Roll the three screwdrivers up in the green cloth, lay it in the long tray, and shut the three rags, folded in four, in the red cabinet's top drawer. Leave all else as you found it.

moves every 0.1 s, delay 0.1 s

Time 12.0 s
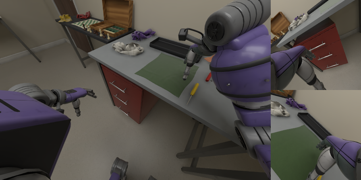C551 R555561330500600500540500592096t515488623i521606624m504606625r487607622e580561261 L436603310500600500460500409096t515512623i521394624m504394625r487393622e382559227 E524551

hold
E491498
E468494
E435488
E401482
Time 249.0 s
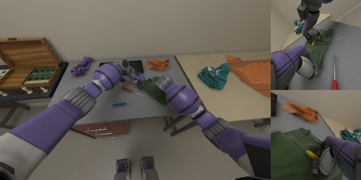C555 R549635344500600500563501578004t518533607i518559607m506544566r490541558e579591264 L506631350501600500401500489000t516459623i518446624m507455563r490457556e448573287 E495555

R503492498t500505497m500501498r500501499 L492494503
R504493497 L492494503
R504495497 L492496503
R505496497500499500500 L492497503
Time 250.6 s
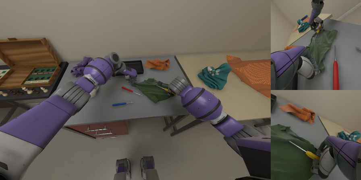C555 R560629336500600500554500584004t518533606i518558608m506544563r490542556e593586256 L493627357501600500401501489000t516459623i518446624m507455563r490457556e444568290 E495555

R513500493500497500500 L493500505
R511500494 L494500505
R509500495 L496500504
R505500497500499500500 L498500502
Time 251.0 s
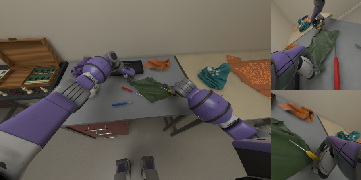C555 R565629334500600500551500586004t518533606i518558608m506544563r490542556e598583252 L490627359501600500401500489000t516459623i518446624m507455563r490457556e444566291 E495555

hold
hold
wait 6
Rt500504498i501493496r500501499
hold
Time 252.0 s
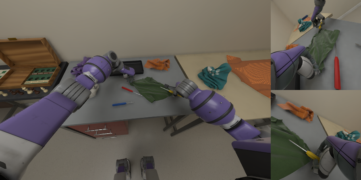C555 R566629333500600500550500586004t518533606i518558608m506544563r490542556e600582251 L490627359500600500401500489000t516459623i518446624m507455563r490457556e445566291 E495555

hold
L499500500
R499500500 B500499500
R498500500 L498500500 B500498500
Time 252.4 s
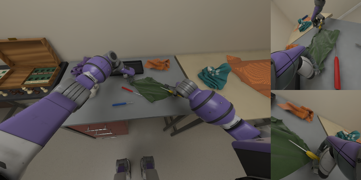C555 R566629333500600500550500586004t518533607i518558607m506544563r490543555e600582251 L490627359500600500401500489000t516459623i518446624m507455563r490457556e445566291 E495555

R497500500 L497500500 B500497500
R495500500 L495500500 B500496500
R494500500 L494500499 B500494500
R493500499 L494500499 B500493500
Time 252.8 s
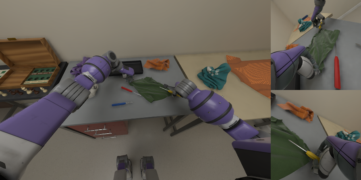C555 R564629333500600500550500586004t518533607i518558607m506544563r490543555e599583251 L488627359500600500401500488000t516459623i518446624m507455563r490457556e444566291 E495555

R492500499 L493500499 B500492500
R491500499 L491500499 B500491500
R490500500e496502505 L489500499 B500490500
R489500499 L489500499 B500489500
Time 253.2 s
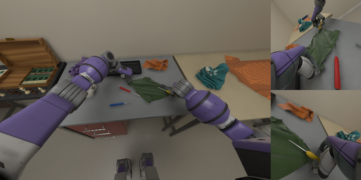C555 R561629333500600500550500586004t518533607i518558607m506544563r490543555e597584252 L485627359500600500401500489000t516459623i518446624m507455563r490457556e441567290 E495555

R488500499 L488500499 B500488500
R487500499 L487500499 B500487500
R487500499 L487500499 B500486500
R485500499 L485500499 B500485501
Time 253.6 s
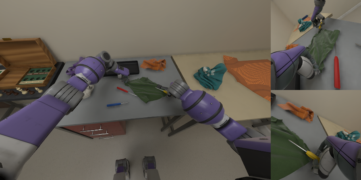C555 R556629332500600500550500586004t518533607i518558607m506544563r490543555e594586254 L480627358500600500401500489000t516459623i518446624m507455563r490457556e438567289 E495555

R485500499 L485500499 B500485501
R485500499 L485500499e489497498 B500485500
R484500499 L483500499 B500484500
R484500499 L483500499 B500483500
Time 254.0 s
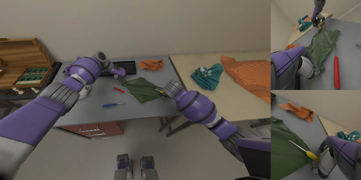C555 R550629332500600500550500586004t518533607i518558607m506544563r490543555e590588256 L473627358500600500401500489000t516459623i518446624m507455563r490457556e434567288 E495555

R483500498 L483501499 B500482500
R483500498 L484500499 B499483500
R482500498 L483499499 B499483500
R482500498 L481500498 B500483500
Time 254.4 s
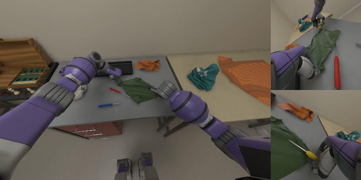C555 R542629331500600500550500586004t518533607i518558607m506544563r490543555e584591257 L466627358500600500401500489000t516459623i518446624m507455563r490457556e430567287 E495555

R482500499e488503507 L482500499 B500482500
R483500500 L483501499 B500482500
R483500499 L483500499 B500483500
R483500498 L483500498 B500483501
